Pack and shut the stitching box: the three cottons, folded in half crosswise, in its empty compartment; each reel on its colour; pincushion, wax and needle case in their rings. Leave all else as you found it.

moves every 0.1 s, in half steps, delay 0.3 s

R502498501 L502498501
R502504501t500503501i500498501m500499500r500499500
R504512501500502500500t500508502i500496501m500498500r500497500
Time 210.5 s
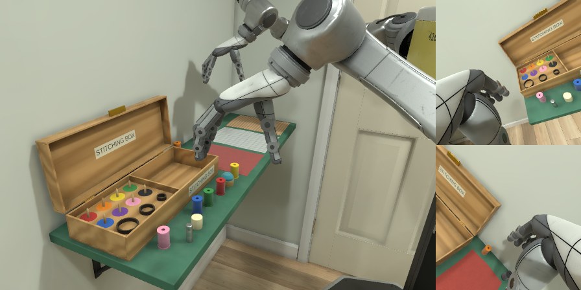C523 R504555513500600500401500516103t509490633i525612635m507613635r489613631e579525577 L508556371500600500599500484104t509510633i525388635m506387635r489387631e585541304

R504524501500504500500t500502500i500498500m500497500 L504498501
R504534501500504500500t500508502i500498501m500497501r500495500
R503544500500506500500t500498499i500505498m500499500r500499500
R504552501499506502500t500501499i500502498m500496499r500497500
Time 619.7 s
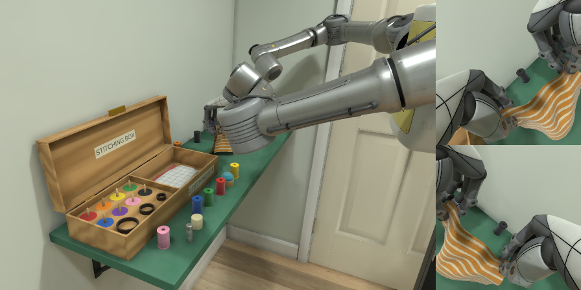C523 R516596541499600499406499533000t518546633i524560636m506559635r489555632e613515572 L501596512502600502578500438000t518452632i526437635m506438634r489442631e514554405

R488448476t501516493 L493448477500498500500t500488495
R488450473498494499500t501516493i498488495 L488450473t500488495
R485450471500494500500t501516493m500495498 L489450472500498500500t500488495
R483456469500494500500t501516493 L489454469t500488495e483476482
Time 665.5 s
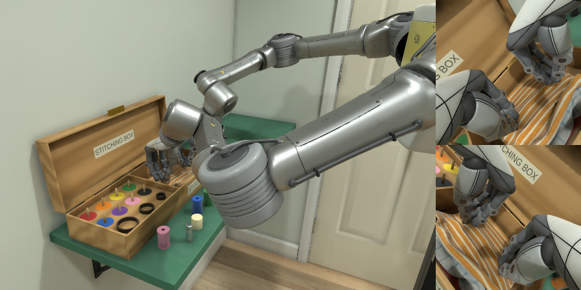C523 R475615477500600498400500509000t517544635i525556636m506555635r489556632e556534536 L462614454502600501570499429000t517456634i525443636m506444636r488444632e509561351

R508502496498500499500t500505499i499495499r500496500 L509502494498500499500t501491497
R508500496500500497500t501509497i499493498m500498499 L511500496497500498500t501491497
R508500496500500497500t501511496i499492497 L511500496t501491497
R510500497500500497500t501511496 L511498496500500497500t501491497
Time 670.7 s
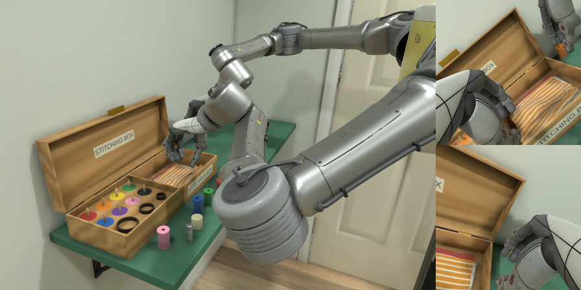C523 R482593493484599496433492574030t515528634i525574635m507574635r489575632e560524543 L479594442487599508584515448029t515472634i525427635m506426635r488426632e515563337

R501500528495530506500t500498500i500502500m500502500r500502500 L522504491502496504500t500502500i500499500m500498500r500498500e508508496
R501500528494530508500r500501500e504520501 L523502493500496503500i500499500
R498502529494530508500t500498500i500502500m500502500r500502500 L523502493500494503500t500502500i500498500m500499500r500499500
R495506526497530508500 L523504493500494503500m500499500
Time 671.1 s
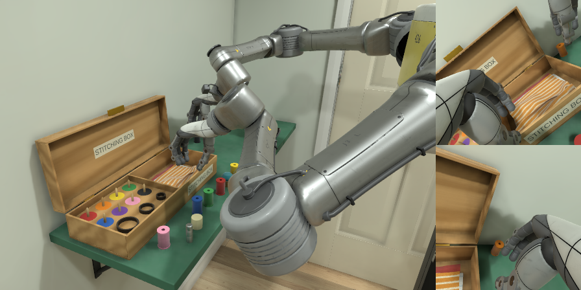C523 R482594500478598496452493587034t514526634i525576635m507576635r489577632e561526544 L484596440485598509585518451033t515474634i525425635m506424635r488424632e517566336

R489510522498530509500 L522506491502494501500t500502500i500498500m500498500r500498500
R484512518500528510500 L522506491502496501500i500499500
R481514515500528510500e479510474 L520506490500496503500t500502500i500499500
R479514517500530510500e473498469 L519508492500496503500i500499500m500499500r500499500
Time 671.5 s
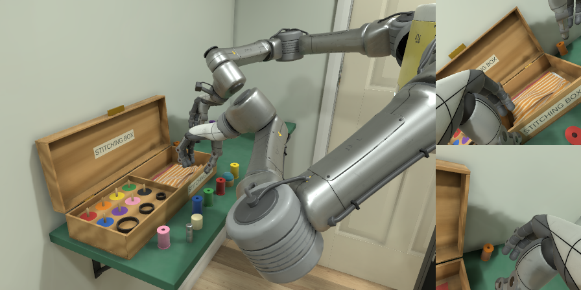C523 R480595506472596498473494596038t514524634i525578635m507578635r489578632e561530542 L488597439483598509587520455037t514476634i525423635m506423635r488422632e519569335

R478514516502530511500e468492463 L516510495
R479514517502530511500e473492467 L515512494500498500500
R481512515500530510500e475500466 L514514495500498500500
R481514515500530510500e477506465 L514516495
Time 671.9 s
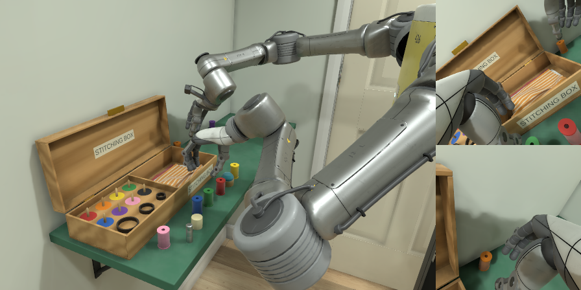C523 R475598510465594505495493600038t514524634i525578635m507578635r489578632e556530537 L492598437481598510588522457040t514477634i525421635m506421635r488421632e522572334

R479514517500528510500e472506458 L511518496
R478514516500528510500e474510458 L508518496
R482510514501526508500e479512461 L507516498
R489510512502520507500e483508467 L507514498
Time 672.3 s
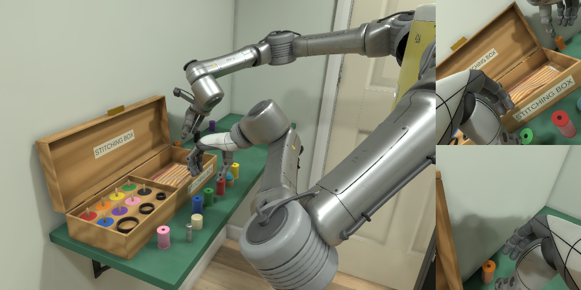C523 R470602514460591513517493598038t514524634i525578635m507578635r489579632e551530530 L494602436481598509588521458040t514477634i525421635m506421635r488421632e524574333

R491506508501514506500e487498475 L506508499
R495502506499510504500e489494482 L506504499
hold
R502498501
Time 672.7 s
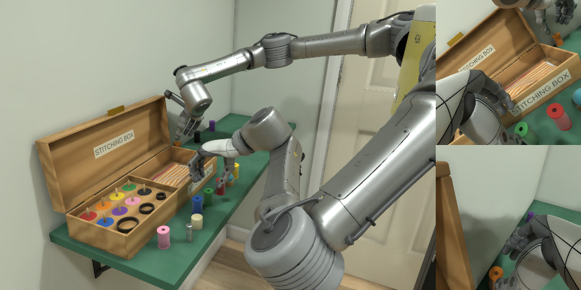C523 R466604516458589520532494594038t514524634i525578635m507578635r489579632e547531523 L495605436481598509588521458040t514477634i525421635m506421635r488421632e526576333

hold
hold
R502502501500498500500 L502502501
R499506502500494500500 L502506501
R498510503503490500500 L503510500
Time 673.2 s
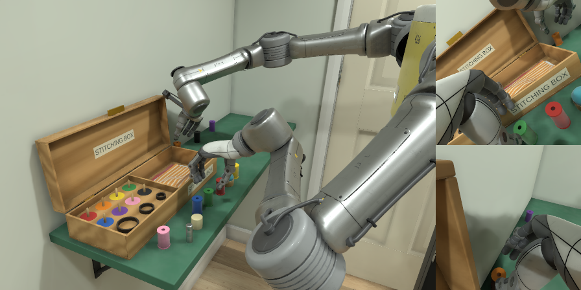C523 R466604517458588520534495594038t514524634i525578635m507578635r489579632e547531523 L495606435481598509588521458040t514477634i525421635m506421635r488421632e526576332

R498514503503488500500 L503514500
R498518503502486501500 L502520501
R496522505500486500500 L502522501e506504502
R498524503500490500500 L503522502e504504501
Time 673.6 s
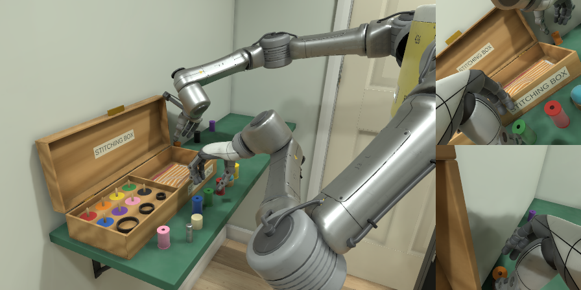C523 R465607517457588519530493595038t514524634i525578635m507578635r489579632e547531523 L495608436481598509588521458040t514477634i525421635m506421635r488421632e527577332

R499524502500494500500 L502522501e507506500
R500522500 L502520501e507506500
R502514501 L502514501502500501500e504504501
R503510500 L503510500
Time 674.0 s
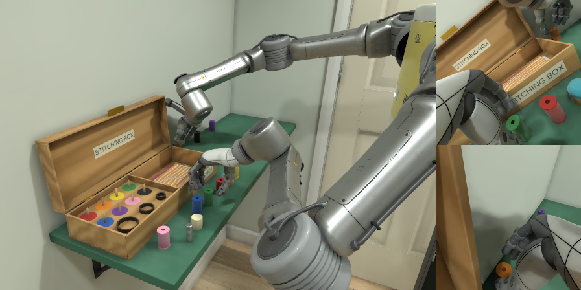C523 R464612518456588516521493597038t514524634i525578635m507578635r489579632e548534523 L495613436481598509588521458040t514477634i525421635m506421635r488421632e528579332

R503506500 L503506500
hold
hold
hold
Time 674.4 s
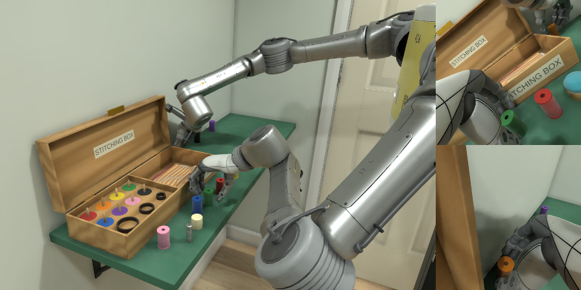C523 R464615518456588516521493598038t514524634i525578635m507578635r489579632e548536522 L495616436480598510588522458040t514477634i525421635m506421635r488421632e529580332

R503498500t501505500i499496500m500496500r500496500 Lt501496500i500503500m500504500r500504500
Rt501506500i499495500m500495500r500494500 Lt501494500i500507500m500505500r500506500
Rt501506500i500495500m500495500r500494500 Li500505500m500505500r500506500
Rt501505500i500495500m500495500r500495500 Lt501496500i500505500m500505500r500506500
Rt500502500i500499500m500499500 Lt501496500i500504500m500505500
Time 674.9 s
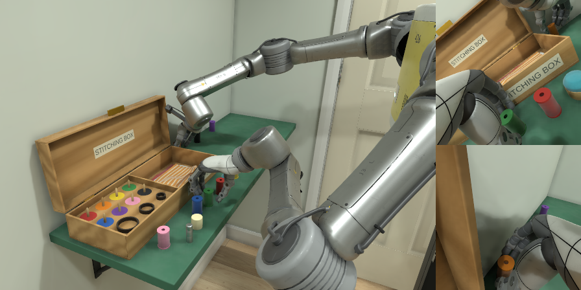C523 R464615518456588516521493598030t515528634i525575635m507575635r489575632e548536522 L495616436480598510588522458033t515474634i525425635m506424635r488424632e529580332

Rt500506498i500496499m500498499r500495500 Lt500499500i500501500m500501500
Rt501510497i499494498m500498499 Lt500494498i500503499m500502499r500504500
Rt501510497m500497499 Lt501492498i499504499
Rt500509497i499494498 Lt500496499i500502499
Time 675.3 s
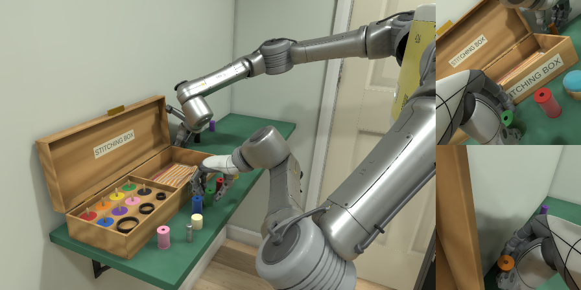C523 R464615518456588516521493598023t515532634i525572635m507571635r489569632e548536522 L495616436480598510588522458024t515470634i525430635m506429636r488430632e529580332

Rt500509498 Lt500497499
Rt500509498 Lt500495499i500502499
Rt500509498 Lt500494499
Rt500509498i500494499 Lt500494499i499503500m500503499
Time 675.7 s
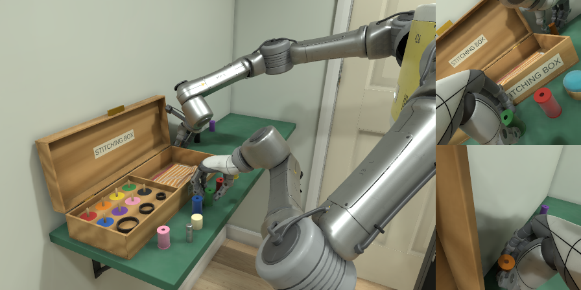C523 R464616518456588516521493598021t516533633i524571635m507571635r489567632e548536522 L495616436480598510588522458022t516468634i525431635m506429635r488434632e529580332

Rt500509498 Lt500494499r500501500
Rt500509498m500497499r500499500 Lt500494498
R503494500t500510497i499493498 L503492500t500493498i500504499m500504499r500501500
R507486498t500510497m499496499 L503484500t500493498
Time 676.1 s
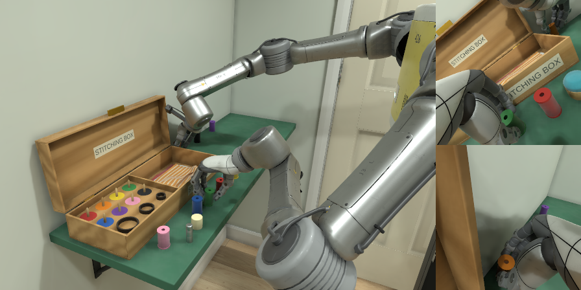C523 R464616518456588516521493598021t516533634i525571635m507571635r489567632e548536522 L495616436480598510588522458021t516468634i524431635m506429635r488434632e529580332

R511474496t500510497 L502470501t500493499i500505499
R518464493t500510497 L500458500t500492498
R524456491t500510497m500497499 L497446500t500491498
R531452486t500510497 L492440501t500491498m500504499r500501500e470470510
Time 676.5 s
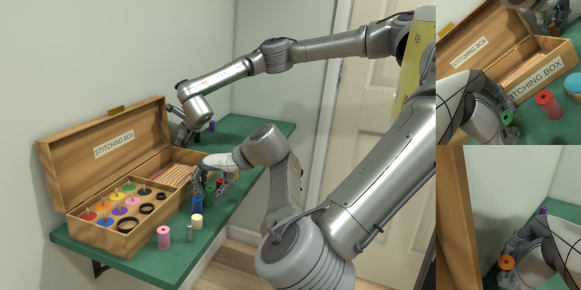C523 R464613517456588516521493598021t516533634i525571635m506570635r489566632e548534524 L495613436480598510588522458021t516468634i525431635m506429635r488435632e529579332

R537452485t500510498 L480438503t500491498e466464509
R539452482t500510498 L472442501t500492498e468464509
R538456484500498500500t500510497 L464450500t500492498e472466507
R538462484500494500500t500510497 L454462500t500493498i499503499e476468505
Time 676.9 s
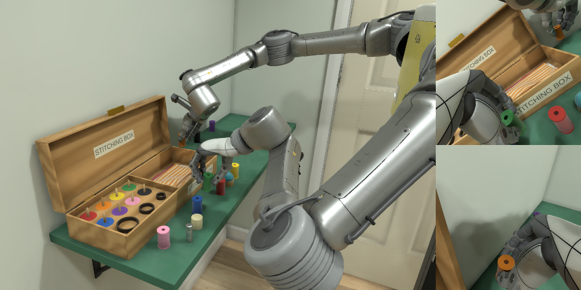C523 R470603514455588516521493598021t516533634i525570635m506570635r489566632e550528529 L493601436480598510588522458021t516467634i525432635m506429635r488435632e523573333

R534472485501490498500t500510497 L444476500t500494499e480472503
R528482486501484498500t499510497 L440490499t500494499e484476501
R527488485500480500500t499510497 L436496499t500494498m500503499
R525490487500478500500t499510497 L434498500t500494498
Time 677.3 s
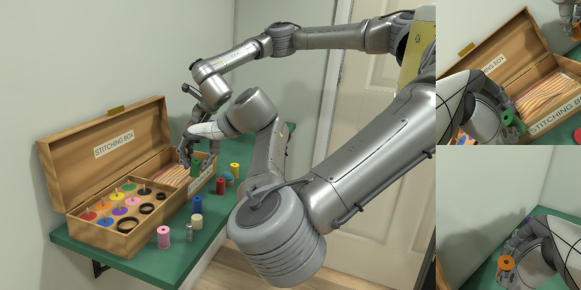C523 R478596511455588514516493598021t516533634i525570635m506570635r489566632e553522534 L483593436481598510588522458021t516468634i525432635m506430635r488436632e518567333

R525492487498476499500t499510497 L434496500t499495499i500502500
R523492487498476499500t499510498 L434498500t500492498i500503499
R523492487500476500500t499510498 L436498499t500490498i500504499m500504499
R524492485500476500500t499510497 L436498499t500491498e485482513
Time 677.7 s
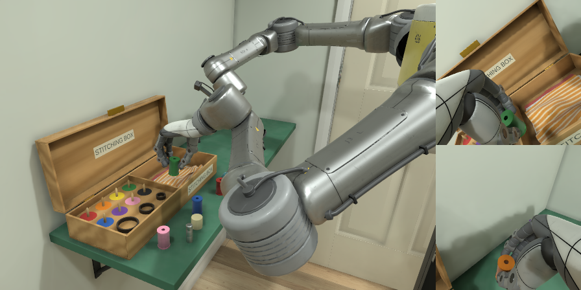C523 R483594507453588506500493600021t516533634i525570635m506570635r489566632e556519539 L468593436481598510588521458021t515468634i525432635m506430635r488436632e515563334

R524492488500476500500t499510497i499494499 L434500500t500492498e483482515
R524492488500476500500t499510497 L434504500t499493498i499503499m500504499e485486519
R523492487500478500500t499510497 L442506501t499495499m500503499
R518494489500480500500t499510497 L452510501t499495499i499502500
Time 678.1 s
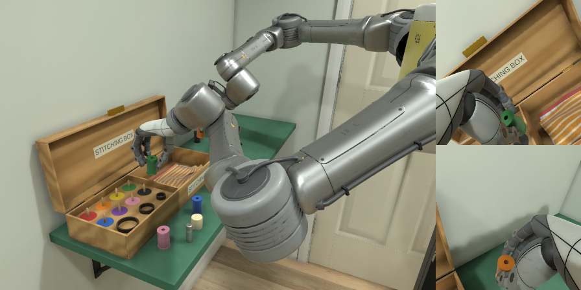C523 R487593504453588498482493598021t516533634i525571635m506570635r489566632e560516544 L454593436481598509588521458021t516468634i525432635m506430636r488436632e512559336

R514496491498484499500t499510497 L466510502t499495499
R511496496498490499500t499510497 L477508500t499495499
R507496498t499510497 L487504500t499496499i500501499m500502499
Rt498510497 Lt499497499
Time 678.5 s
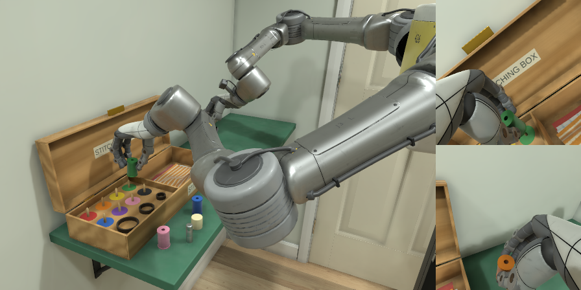C523 R491592502454588491468493594021t516533634i525571635m506570635r489566632e564513547 L443595437481598510588521458021t515468634i525431635m506430636r488436632e511558339

Rt498510497 Lt499498500
Rt498510497 Lt499495499i500502500
Rt498510497 Lt500491498i500503500m500503499
Rt498510497 L503498500498500499500t500491497
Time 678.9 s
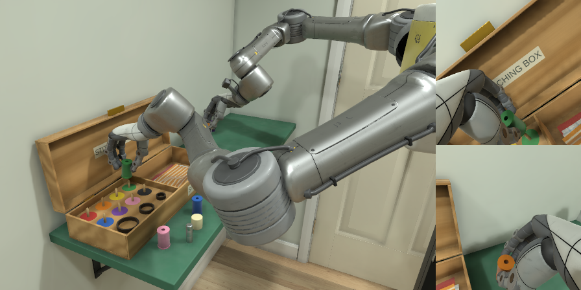C523 R491591501454588490466493594021t516533634i525571635m506570635r489566632e565513548 L441596437480598510588522458022t515469634i525431635m506430635r488436632e511558340

Rt498510497i499493498 L503500500496500495500t499493498r500501500
R503498500t498510497 L502502501496500492500t499496499
Rt498510497 L502502501496500489500t499496499
Rt498510497 L502500501496500489500t499496499
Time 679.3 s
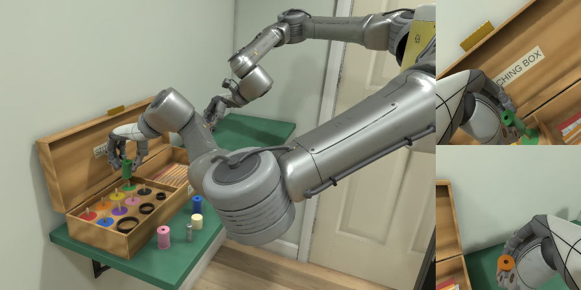C523 R491591501454588490466493594021t516533634i525571635m506570635r489566632e565513548 L441596437482598509589520458021t516468634i525431636m506429635r488436632e510557341

Rt498510497 L502500501496500489500t499496499i500502499
Rt498510497 L502502501496500492500t499496499
Rt498510497 L502504501t499495499
Rt497510497 L503506500t499493499
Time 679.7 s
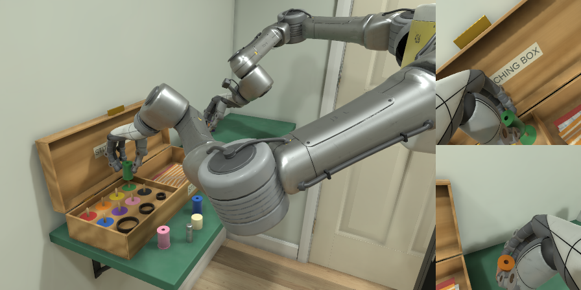C523 R491591501454588490466493594021t516533634i524570635m506570635r489566632e565513548 L441597437490599506590512458021t515469634i525432635m506430635r488437632e508555343

Rt497510497 L502506497t500492498i499503499
Rt497510497 L501506498t500492498
Rt497510497 L503506500t499494499
Rt497510497 L503508500t499495499i500502500
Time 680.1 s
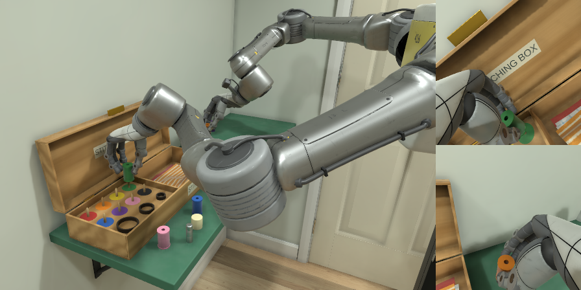C523 R491591501454588490466493594021t516533634i524570635m506570635r489566632e565513548 L441599437492600505590510458021t515468634i525432635m506430635r488437632e508555343

Rt497510497 L501508498t499495499
Rt497510497 L503506500t499495499
Rt497510497 L503506500t499496499i499501500m500502500
Rt497510497 L503508500t499497499
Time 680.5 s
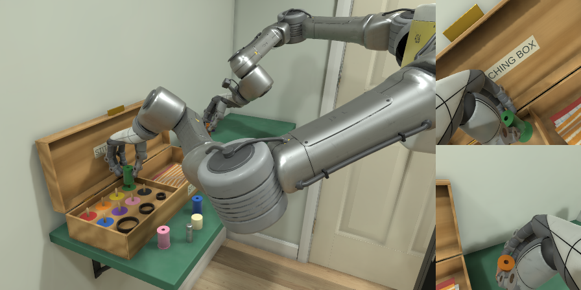C523 R491591501454588490466493594021t516533634i524570635m506570635r489566632e565513548 L441601437491600505590510458021t515468634i525432635m507430635r488437632e509556344

Rt497510497 L503508500t499498500
Rt496510497 L503508500t499498499
Rt496510497 L503508500t499498499
Rt496510497 Lt500498499i500500499
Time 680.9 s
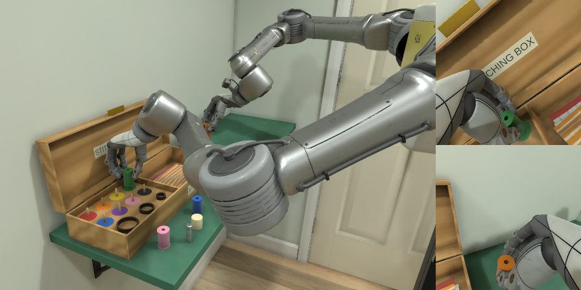C523 R491591501454588490466493594021t516533634i524570635m506570635r489566632e565513548 L441603437491600505590510458022t515469635i525431636m507429636r488437632e509557344

Rt496510497 L503500500t500498500
Rt496510497 Lt500496499i500501499
Rt496510497 Lt500492499i500503500m500503499
Rt496510497 Lt500491498i500504500
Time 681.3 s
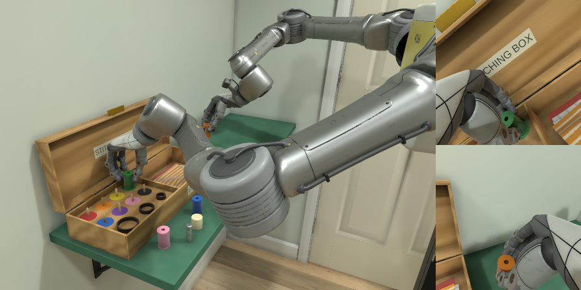C523 R491591501454588490466493594021t516533634i524570635m506570635r489566632e565513548 L441604437491600505590510458022t515469634i525431635m507430636r488437632e509558344

Rt496510497 L503498500t500496499i500502499m500502499
Rt496510497 Lt500501500i500500499m500501500
Rt496510497 Lt500502500i500499500m500499500r500499500
Rt496510497 Li500498500
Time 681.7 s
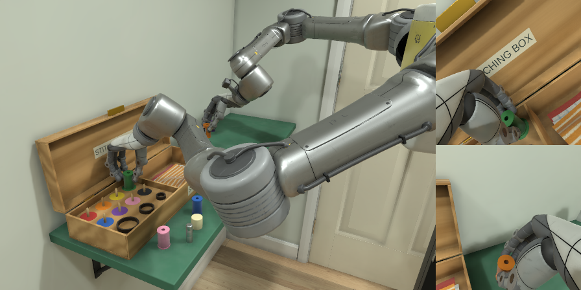C523 R491591501454588490466493594021t516533634i524570635m506570635r489566632e565513548 L441604437491600505590510458021t516468634i525432635m507429636r488437632e509558344

Rt496510497m501497499 Lt500501500m500499500r500498500
Rt496510497
Rt496510497 Lt500503500i500497500m500497500r500497500
Rt496510497 L504498498i500498500r500497500
